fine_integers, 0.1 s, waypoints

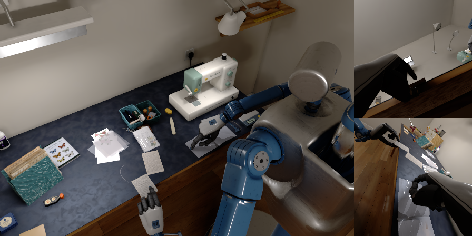R 515 19 7, 4 5 -100, 42 91 7, 0, tips 46 110 134, 41 156 172, 8 57 91, -14 53 84, -31 54 77. L 425 460 2, 97 -26 -3, -4 0 -100, 13, tips 21 -42 177, 30 -91 178, 2 -62 106, -14 -57 94, -31 -56 84. Camera -285 831 1328, 57 -42 -70, -57 -82 3
51488,1869,708,6715,30401,957,0,4647,11049,13401,4102,15641,17217,750,5711,9111,-1398,5325,8367,-3106,5366,7744,42482,45980,210,-11025,14252,-13844,1305,2144,-4186,17683,3020,-9066,17781,165,-6175,10568,-1412,-5717,9361,-3053,-5561,8446

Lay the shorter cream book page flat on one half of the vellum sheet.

51442,1760,438,6780,30405,645,0,4728,11093,13384,3994,15405,17326,753,5714,9104,-1408,5362,8332,-3082,5366,7744,42477,45928,213,-11023,14366,-13749,818,2144,-4786,17683,2920,-9266,17781,90,-6181,10566,-1407,-5704,9306,-3015,-5538,8521
